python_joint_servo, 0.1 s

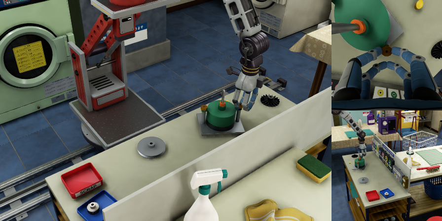R joints -9 70 75 0 35 -98, 831 99 96, 0 0 -100, -29 96 0, 19, tips 19 -17 146, 18 18 146, -18 5 142, -18 -5 142. Torso joints 565. Base. Camera 1536 -772 911, -64 46 -61, 58 81 0
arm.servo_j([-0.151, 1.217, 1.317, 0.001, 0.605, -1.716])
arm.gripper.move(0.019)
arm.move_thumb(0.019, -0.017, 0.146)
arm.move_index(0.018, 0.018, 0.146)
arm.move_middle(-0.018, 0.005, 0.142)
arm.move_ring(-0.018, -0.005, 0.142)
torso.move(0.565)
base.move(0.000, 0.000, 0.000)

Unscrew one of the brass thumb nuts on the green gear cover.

arm.servo_j([-0.164, 1.209, 1.334, 0.002, 0.597, -2.235])
arm.gripper.move(0.004)
arm.move_thumb(0.018, 0.005, 0.136)
arm.move_index(0.018, -0.015, 0.130)
arm.move_middle(-0.018, -0.016, 0.130)
arm.move_ring(-0.018, 0.016, 0.130)
